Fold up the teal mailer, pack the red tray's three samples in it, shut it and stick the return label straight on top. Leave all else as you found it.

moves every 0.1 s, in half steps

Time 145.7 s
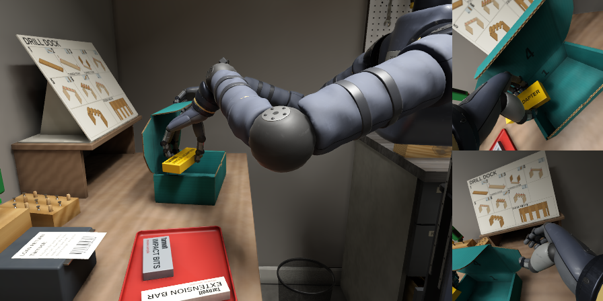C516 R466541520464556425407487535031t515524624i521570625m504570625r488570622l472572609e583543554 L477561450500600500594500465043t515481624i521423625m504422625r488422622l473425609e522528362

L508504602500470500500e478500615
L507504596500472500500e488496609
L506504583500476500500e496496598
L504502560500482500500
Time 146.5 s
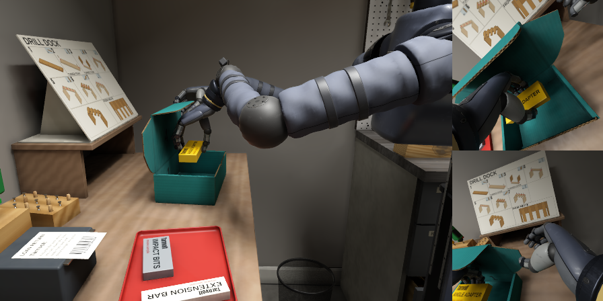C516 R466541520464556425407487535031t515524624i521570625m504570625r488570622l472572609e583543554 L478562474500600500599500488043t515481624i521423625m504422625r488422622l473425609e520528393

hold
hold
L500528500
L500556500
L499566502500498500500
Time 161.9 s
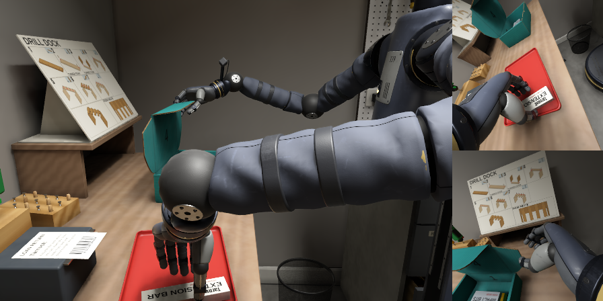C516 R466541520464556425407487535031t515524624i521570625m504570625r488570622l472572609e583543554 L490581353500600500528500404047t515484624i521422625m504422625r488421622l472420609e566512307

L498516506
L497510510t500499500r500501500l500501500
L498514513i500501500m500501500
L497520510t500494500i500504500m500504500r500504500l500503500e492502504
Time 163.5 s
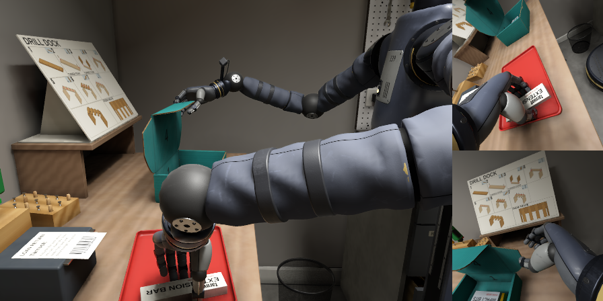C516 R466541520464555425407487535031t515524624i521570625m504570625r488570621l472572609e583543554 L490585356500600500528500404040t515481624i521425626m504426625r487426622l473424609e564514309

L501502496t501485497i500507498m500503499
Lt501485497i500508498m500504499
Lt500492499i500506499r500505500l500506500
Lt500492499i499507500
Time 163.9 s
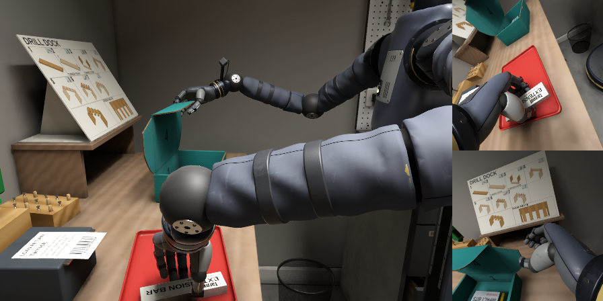C516 R466541520464556425407487535031t515524624i521570625m504570625r488570622l472572609e583543554 L490586355500600500528501404032t515474623i521428625m504428625r487428622l473427609e565514308

Lt500490498i499508499m500504499r500502499l500504500
L500498500r500503499
L501484498t500487497i500509498m500504499l500501500
L500468500i500508498r501501500
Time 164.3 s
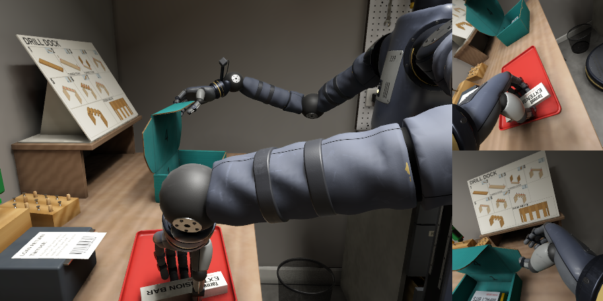C516 R466541520464556425407487535031t515524624i521570625m504570625r488570622l472572609e583543554 L490584355500600500528500404031t515475624i521429625m504429625r487430621l473431609e565513308

L499454509500498500500
L495450524500494500500
L489456553500486500500
L483466582500478500500
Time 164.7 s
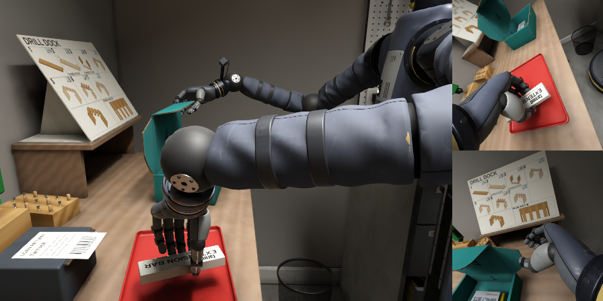C516 R466541520464556425407487535031t515524624i521570625m504570625r488570621l472572609e583543554 L488575361500600500533500406031t515475624i521429625m504429625r488429622l473432609e565511308

L480472596500472500500
L479472601500470500500
L479472604500472500500
L479472604500472500500
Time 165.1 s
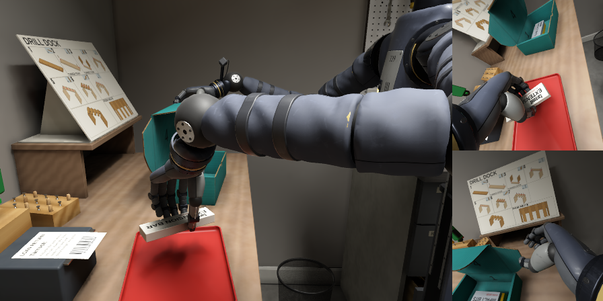C516 R466541520464556425407487535031t515524624i521570625m504570625r488570621l472572609e583543554 L484569383500600500552500415031t515475624i521429625m504429625r488429622l473432609e556516313

L479472604500470500500
L479474601500470500500e438514549
L479474601500470500500e436516558
L481472602502470501500e435520569
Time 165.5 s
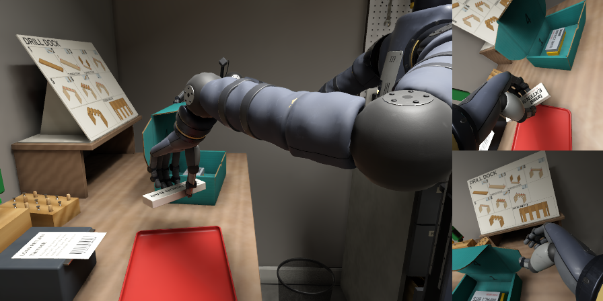C516 R466541520464556425407487535031t515524624i521570625m504570625r488570621l472572609e583543554 L479563406500600499570499428031t515475624i521429625m504429625r488429622l473432609e543520324

L484478604502470501500e436516575
L487484604500470500500e437518588
L495492605500470500500e443520592
L503500606500470500500e450516597
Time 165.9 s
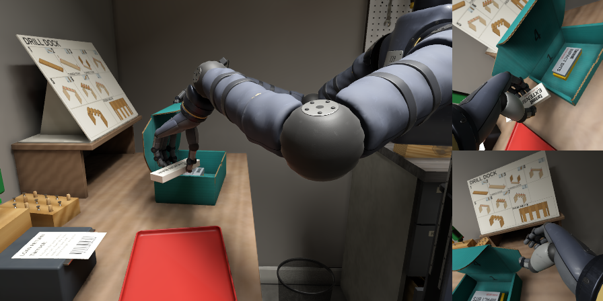C516 R466541520464556425407487535031t515524624i521570625m504570625r488570621l472572609e583543554 L476559429500600500584500446031t515475624i521429625m504429625r488429622l473432609e529524343

L505506605500468500500
L506506608500468503500
L506506608500470503500
L507506606500470500500
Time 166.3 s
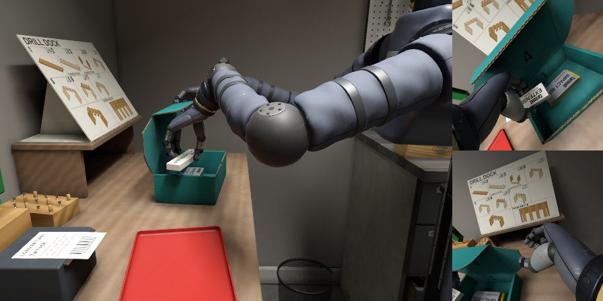C516 R466541520464556425407487535031t515524624i521570625m504570625r488570621l472572609e583543554 L477561453500600500595500468031t515475624i521429625m504429625r488429622l473432609e521528368

L507506596500472500500
L505504585500476500500e495494600
L504502562500482500500e499490573
L503500537500488500500
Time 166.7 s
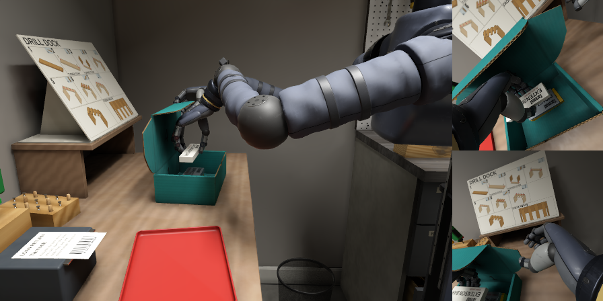C516 R466541521464556425407487535031t515524624i521570625m504570625r488570621l472572609e583543554 L478562471500600500599500484031t515475624i521429625m504429625r488429622l473432609e519527390

L503502517
L501500506502498501500
hold
Lt501486497i500507499m500503500r499502499
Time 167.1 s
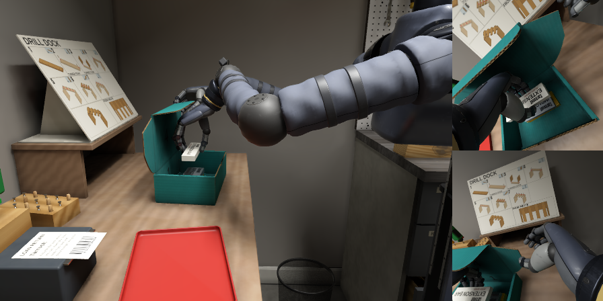C516 R466541520464556425407487535031t515524624i521570625m504570625r488570622l472572609e583543554 L478562474500600500599500489031t515475624i521429625m504429625r488429622l473432609e519527393

L500500500
hold
L500504500
R497498500500496500500 L500526500
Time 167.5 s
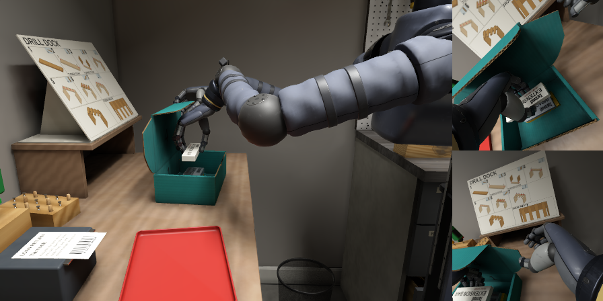C516 R466541520464556425407487535031t515524624i521570625m504570625r488570622l472572609e583543554 L478562474500600500599500489031t515475624i521428625m504429625r487429621l473432609e520527393

R495498504500494500500 L500552500
R495500504500496500500 L500558500
L498550499
L501536498
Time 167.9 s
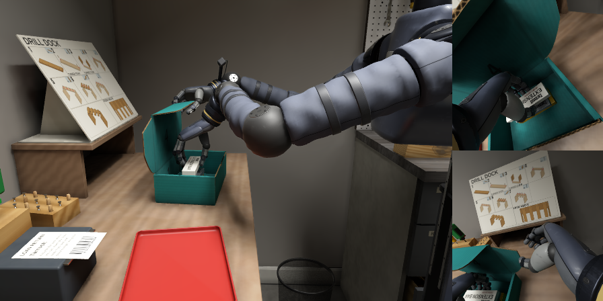C516 R465541521466556424406487532031t515524624i521570625m504570625r488570622l472572609e581543553 L478574474500600500599500489031t515475624i521428625m504429625r487429621l473432609e522533392

L501522498t500490498i500506499r500501500
L500510500t500497500i500502500m500501500
Lt500501500i500499500m500499500r500499500l500499500
L500504500498500499500t500502500i500497500m500497500r500498500l500497500
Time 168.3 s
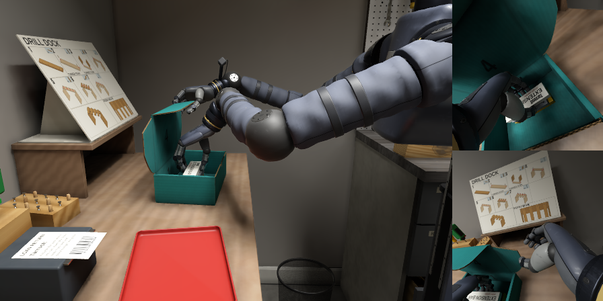C516 R466541521466556424406487532031t515524624i521570625m504570625r488570621l472572609e581543553 L478576474500600501599500489033t515476624i521428626m504428625r487429621l473431609e522534392

Lt500502500i500497500m500497500r500497500
hold
Lt500503499i500495500m500496500r500496500l500497500
L500498497t500504500i500494500m500495500l500492500
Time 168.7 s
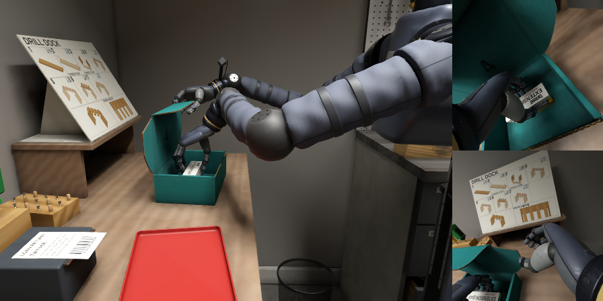C516 R466541521466556424406487532031t515524624i521570625m504570625r488570621l472572609e581543553 L478576475500600500599500489037t515479624i521427625m504426625r487426621l473428609e522534393

L500488497i500494500l500494500
L498460499i500500501l500496500e490476497
L501436496i500499500r501500500
L504434478i500503500m500503500
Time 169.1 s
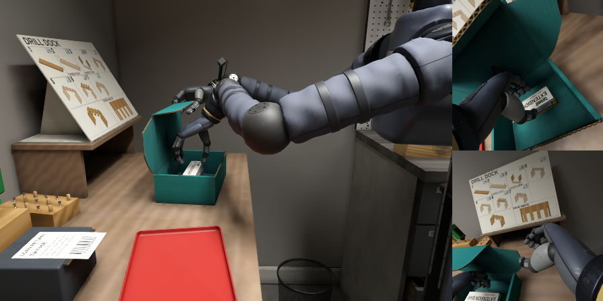C516 R465541521466556424406487532031t515524624i521570625m504570625r488570622l472572609e581543553 L478568474500600500599500489045t515482624i521422626m504422625r487424621l473422609e521530392

L503448455t500499500r501501500l500501500
L499466426t500495500i500503500m500501500r500501500
L500482404t500499500m500501500
L502488395e505496400
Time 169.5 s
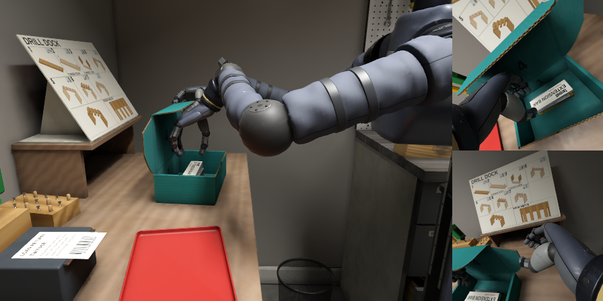C516 R465541521466556424406487532031t515524624i521570625m504570625r488570621l472572609e581543553 L478560459500600500599500489040t515479624i521425625m504424625r488424621l473422609e520529378

L503488396500500500500t500501500m500499500r500501500l500501500e511492402
L503486404500502503500i500501500m500501500e519490402
L503480411502506504500m500499500e525490407
L502468425503516510500t500495500i500503500m500501500
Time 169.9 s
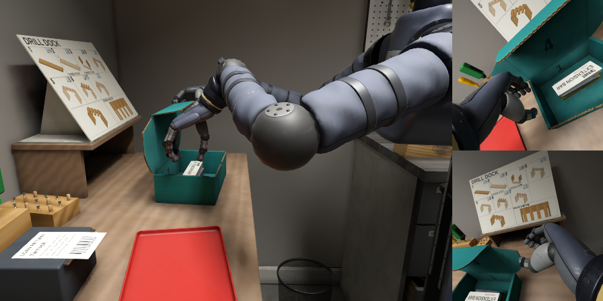C516 R465541521466556424406487532031t515524624i521570625m504570625r488570622l472572609e581543553 L479558440498600501599502488040t515480624i521426625m504425625r488425621l473423609e524527356

L502456440504524515500t500499500i500501500m500499500r500501500l500501500
L503450448504528518500t500496499i500502500m500502500
L501450451505528521500t500501500i500499500m500503500
L498452454508526520500
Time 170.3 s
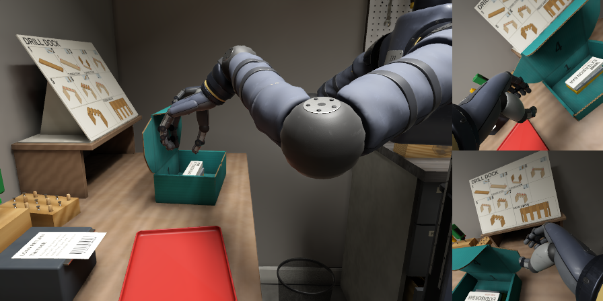C516 R465541521466556424406487532031t515524624i521570625m504570625r488570622l472572609e581543553 L479546425484599506593517468035t515477624i521428625m504426625r488426621l473424609e531522338

L496458460512520514500i501500500m500499500r500501500l500501500
L486474475521508505500i500501500m500501500
L475490487528498498500t500499500m500500501
L469500495530492492500t499500500m500502500
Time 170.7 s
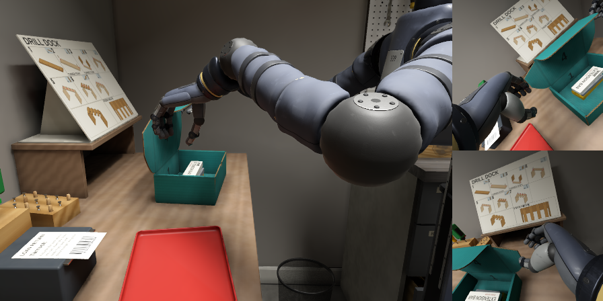C516 R466541521466556424406487532031t515524624i521570625m504570625r488570621l472572609e581543553 L476540420479595522589528464036t515478624i521428625m504427625r488427621l473425609e539521328

L468502499533488489500t500499500m500501500r500501500l500501500
L469502502534488490500
L470502501534488490500t500499500i500501500
L471504499533488489500m500501500e507512497
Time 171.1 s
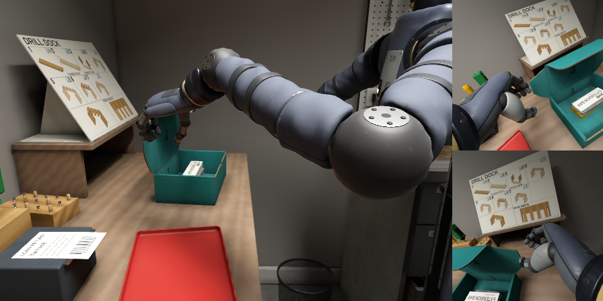C516 R465541521466556424406487532031t515524624i521570625m504570625r488570621l472572609e581542553 L469540420484588544594527479035t515478624i521428625m504428625r488428621l473426609e541524327

L470504501531488491500r500501500l499501500e506512499
L470504501533488492500e506516502
L470502501534488490500t500499500i500501500l500501500
L470504501533488489500m500501500
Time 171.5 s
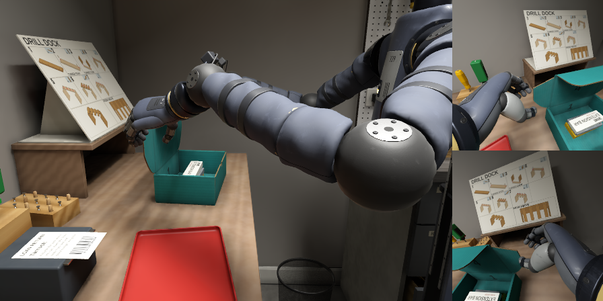C516 R465541521466556424406487532031t515524624i521570625m504570625r488570622l472572609e581543553 L462540421486576564597523494033t515477624i521429625m504429625r488429621l472426609e543527327

L472504502531488491500r500501500l500501500
L474504501530488492500
L477504501527490493500
L483502500519492494500
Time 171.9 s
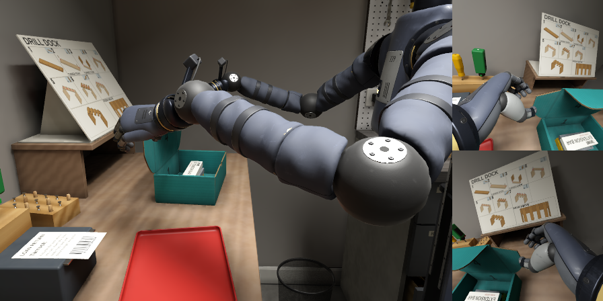C516 R465541521466556424406487532031t515524624i521570625m504570625r488570622l472572609e581543553 L456541422484560578598516507032t515477624i521430625m504430625r488430621l472427609e543532329

L490502500512496497500
L494500501507498497500
hold
hold
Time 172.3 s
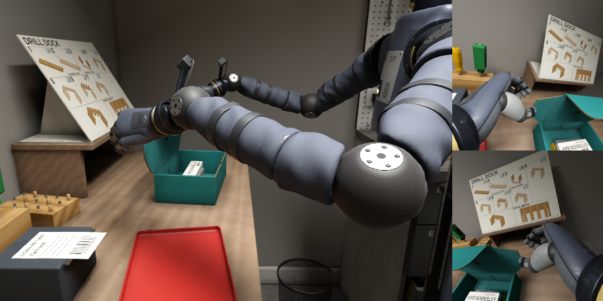C516 R465541521466556424406487532031t515524624i521570625m504570625r488570621l472572609e581543553 L455541422484556581599514510032t515477624i521430625m504430625r488430621l472427609e543534330

hold
R499510484t501503500m500499500r500497500l500498500 L501510516t500498500i500501500r500503500l500503500
R498520469t501507499i500497500m500498500r500495500l500495500 L502522531t500493499i500503500m500502500r500505500l500506500
R497526463t500505500i500496500m500495500 L503526537t500495500i500505500m500505500
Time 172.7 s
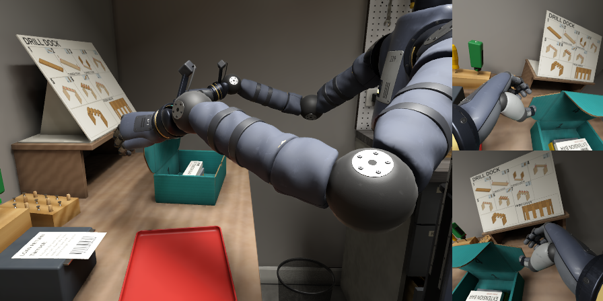C516 R465544516466556424406487532025t515528624i521568625m504568625r488567622l472569609e581544552 L455544427484556581599514510026t515473624i521432625m504431625r488433621l472431609e543536333

R496524468t500504500i500496500m500495500r500495500l500495500 L503524534t500496500i500505500m500505500r500504500l500505500
R496516475t500503500i500495500m500495500 L502518524t500497500i500505500m500505500r500504500
R499510484t500501500i500499500m500499500 L502510514t500499500i500501500m500501500l500502500
R500506493t500505498i500497499m500498499 L501504506t500494498i500503499m500501499l500501500
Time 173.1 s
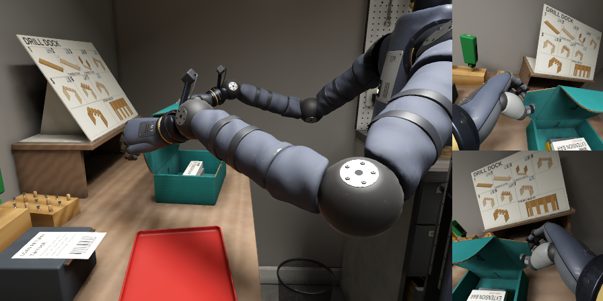C516 R464547512466556424406487532017t515531624i521564625m504563625r488563622l472565609e580546550 L455547431484556581599514510019t515470624i521436625m504436625r488438621l472435609e542540337

Rt500501500i500499500m500499500 Lt500499500i500501500m500501500
R500500500t500505499i500497500m500498500 Lt500495499i500504499m500502500
Rt500499501i500499500m500498500r500497500l500497500 Lt500501501i500502500r500503500l500504500
Rt500502501i500496500m500495500r500495500l500495500 Lt500498501i500504500m500505500r500504500l500505500
Rt500502501i500496500m500495500r500495500 Lt500498501r500504500l500505500
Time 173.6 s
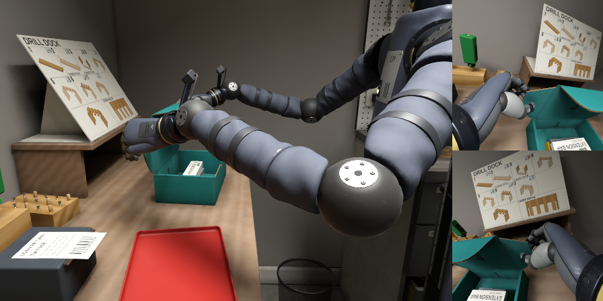C516 R464547512466556424406487532012t515534624i521561625m504560625r488560622l472562609e580547550 L455547431484556581599514510013t515467624i521440625m504438625r488440621l472439609e542540337

Rt500504500m500495500r500495500l500495500 Lt500496500i500504500m500505500r500504500l500505500
Rt500505500i500496500m500495500r500495500l500495500 Lt500495500i500504500m500505500r500504500l500505500
Rt500505500i500496500m500495500r500495500l501495500 Lt500495500i500504500m500505500r500504500l500505500
Rt500504500i500496500m500495500r500495500l501495500 Lt500496500i500504500m500505500r500504500l500504500
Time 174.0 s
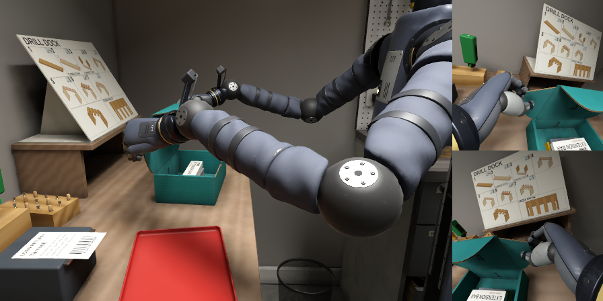C516 R464547512466556424406487532003t515538625i521556625m504555625r488555622l472557609e580547550 L455547431484556581599514510003t515462624i521444625m504444625r488444621l472444609e542540337

Rt500499499i500495500m500500499r500499500 Lt499500500i500504500m500505500r499500500
Rt500504499i500499500m500498499r500499499l500496500 Lt500496498i500501499m500501499r500501500l500503500
Rt500510497i500498499m501497499r500499499 Lt501490496i500503498m500501498
Rt501516495i500497498m501496499l500498500 Lt502484494i500505497m500502498r501502499
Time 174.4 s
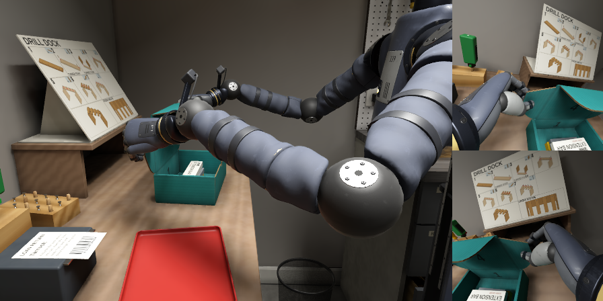C516 R464547512466556424406487532001t515538625i521553626m504553625r487553622l473552609e580547550 L455547431484556581599514510001t515462624i521446625m504447626r487446622l472448609e542540337

Rt501517494i500494497m501495498r500498499
Li499507498
Rt501515495m500494497 Lt501487496
R501498498500502500500r501498499 Lm501504498
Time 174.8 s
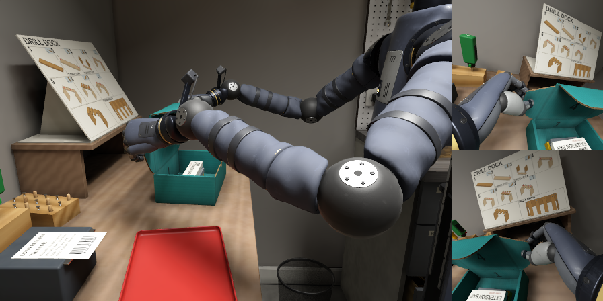C516 R464547512466556424406487532000t516540624i521554625m504553626r487553621l473550609e580547550 L455547432484556581599514510000t515460624i521446625m504446625r488446621l472449609e542540337

R504500498500506497500 L504500501501496498500i500507497
R507500497500510497500 L509500501501490496500
R516500495499520494500 L518500503500480493500
R521500491497528490500 L524500505500470490500
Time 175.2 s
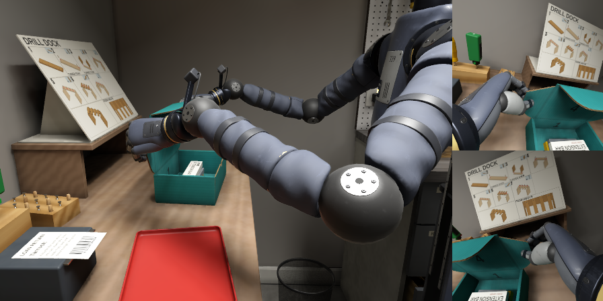C516 R466547511461556427409489540000t516540625i521554625m504553626r488553621l473550609e583547550 L457547431479556580598511518000t515459624i521446625m504446625r488446621l472449609e543543339

R524500488494532488500 L527498507501466488500e506532529
R523498485495534486500 L526498509502466487500
R523498482493534485500 L525498513505468484500
R521500478490532483500 L527500517507468480500
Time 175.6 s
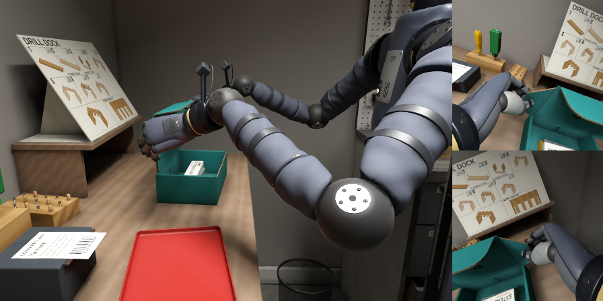C516 R470547510451558435420498559000t515540625i521554625m504554626r488554622l473550609e585552547 L461547432466558574592502540000t515459624i521446625m504445625r488444622l472449609e544550345

R519498477488532482500e483516473 L528500520507470480500
R518500476486530482500e478514472 L524500522507470480500
R513500475485530484500e475514467 L520500524510470480500
R512500474483530485500 L518500526513470482500
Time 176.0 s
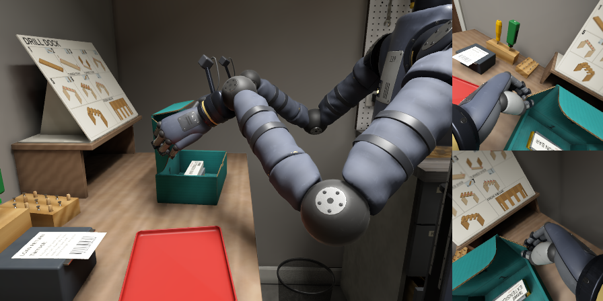C516 R474547505442559444439515578000t515540625i521553625m504553626r488553621l473550609e582556541 L466547435457559568577485562000t515460624i521447625m504446625r488446621l472449609e541554357

R508500471482530487500 L516502526515470483500
R505502472482530487500 L515502528515470483500
R504502471481530489500t502515494m500492496r500498499 L511502530515470486500e490506562
R503502468480530490500 L509504531517470487500e492504559
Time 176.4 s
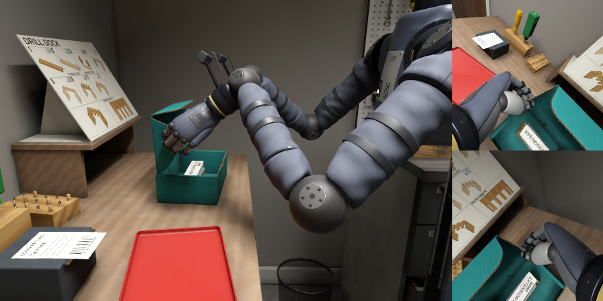C516 R476547501434558451461529587001t515539625i521553625m504555626r488554622l473550609e576559532 L469547440447558562558471576001t515461625i521446625m504444625r488445622l472449609e539557370

R505506469481526496500 L512508528516474492500t503486495i499506498r500502499
R510512473485520504500t504517494i499496498m501491496r501498499 L517512527516480499500
R521522478491512516500 L526522519513490512500
R529532484493502527500 L533532509511498525500t505483495
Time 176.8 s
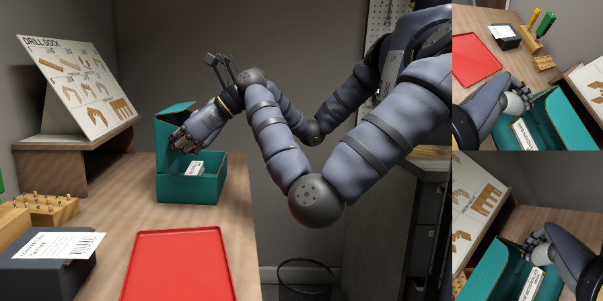C516 R477547497426552459475536590004t514537625i521554624m503557626r488555622l473550609e577563525 L471547443437552558545464582004t513463625i521445625m505442626r488443622l472449609e542560376

R532538486497496532500e587540513 L534540505509504531500
R530542489499494532500t506519494i500496499r500498499 L532544503507506532500t507483494i500506498
R526544492502494531500 L528546503503506530500
R525548493505496528500 L525550503502506528500m500510496
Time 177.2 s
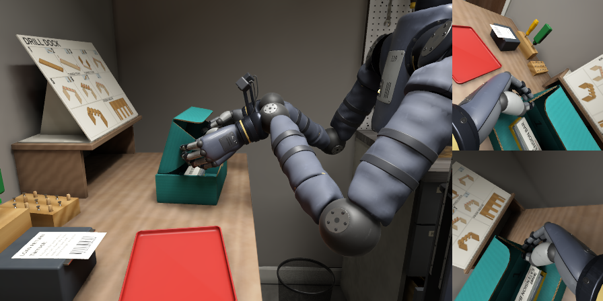C516 R484553496415533459467527591004t514537625i521554625m504558627r488555622l473550609e596571527 L478553442426533559553473581004t514462625i521445625m505441627r488443622l472449609e553568367

R519548494508500526500 L520550502497500528500e559530483
R516546495512506524500t506516494i499494498m501487494 L516546502491494526500t505485495i499507497m500511495e552528503
R511540495513512519500t505515495i499493498m501485493 L512540504490488520500e534520515
R506534495511516513500r500498499l496501501 L508536506491484516500t502487496i499508497l497499500e519514521
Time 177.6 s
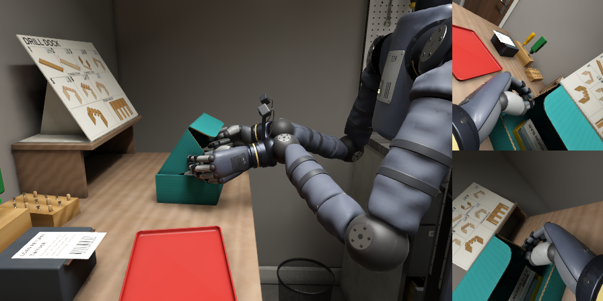C516 R489561496407517467469509595001t516541624i521555625m504557627r488554621l479549608e609576521 L483561441417517553552491585001t517460624i522445625m504443626r488446621l479450608e563573367

R505530494507514507500i500492497l489503502 L505532504496486509500m500509496l490498501
R502526494503508502500l483504503 L503526502498492503500m500507497l484497502
R501524496500504500500t504514495l479504503 L502522504497496500500l480496503
hold
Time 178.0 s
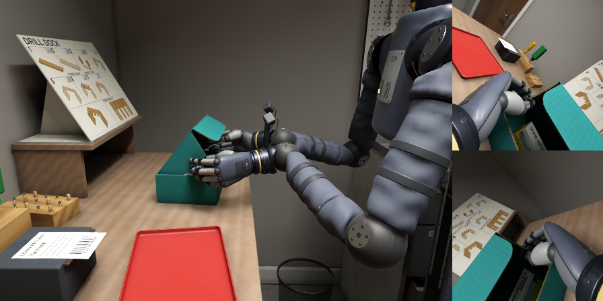C516 R490562496404512476476503597000t517540625i521554625m504554626r488553621l486550607e611578515 L483562441412512545546497589000t518460624i521446625m504445625r488446621l485449607e565574370

Rt504515495i499494498
Lt502486495i499506498l478496503
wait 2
R500518497t502507498i500497499m500494497l489502502
R501514496t500501500i500499500m500499500l500499500
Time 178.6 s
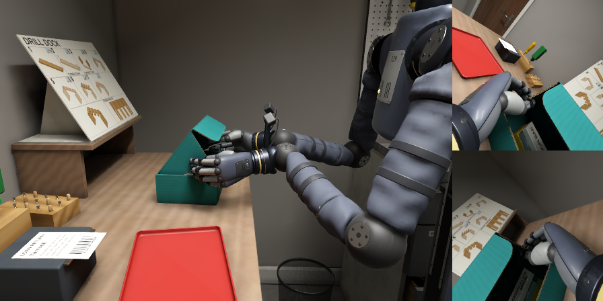C516 R490562496404512476476503597000t518540625i521555625m504555626r488554621l486551607e611579515 L484562441412512545546498589000t518460624i521446625m504445625r488446621l485449607e565574370

R501512496t500499500i500501500m500501500r500501500l500501500
R501508498500500497500l499499500
R504504498t500499499i500501499m500501499r500501500l498500500
R508502499t500501499i500499499m500499499r500499500l499500500
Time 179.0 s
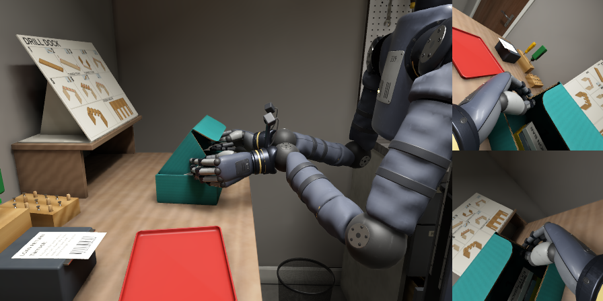C516 R491562496404513476476503597004t518538624i521557625m504557626r488555621l484552608e612579515 L484562441412512545545498589000t518460624i521446625m504445625r488446621l485449607e565574370

R520496502t499492500i500508500m500508499r500506500l499505499
R533490509t498495500i500506500m500505499r500507500l492513500
R534476527t498491500i500508500m500508499r500509500l493517500e529490535
R530466544503498500500t498496500i500502500m500502500r500504500l495508501
